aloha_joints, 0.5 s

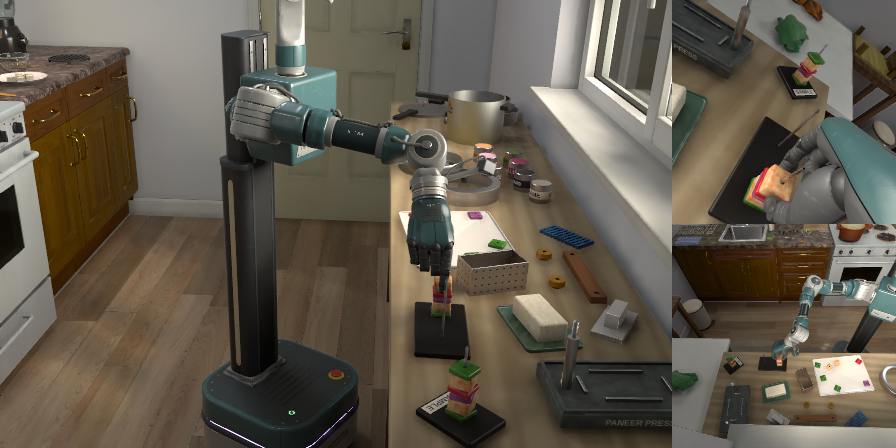R joints 113 48 -121 72 72 -72 90, 679 -399 938, 9 5 -99, 49 -87 0, 15, tips 15 26 124, 15 68 125, 7 45 62, -10 43 56, -22 42 51. Torso joints 586. Base. Camera 1142 -1424 1500, -51 77 -38, 83 56 1
[1.972, 0.831, -2.118, 1.252, 1.250, -1.265, 1.573, 0.16, 0.015, 0.026, 0.124, 0.015, 0.068, 0.125, 0.007, 0.045, 0.062, -0.010, 0.043, 0.056, -0.022, 0.042, 0.051, 0.586, 0.000, 0.000, 0.000]

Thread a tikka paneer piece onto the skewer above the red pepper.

[2.012, 0.824, -2.089, 1.234, 1.269, -1.318, 1.527, 0.31, 0.015, 0.016, 0.124, 0.015, 0.078, 0.126, 0.007, 0.044, 0.068, -0.010, 0.040, 0.060, -0.021, 0.040, 0.054, 0.586, 0.000, 0.000, 0.000]
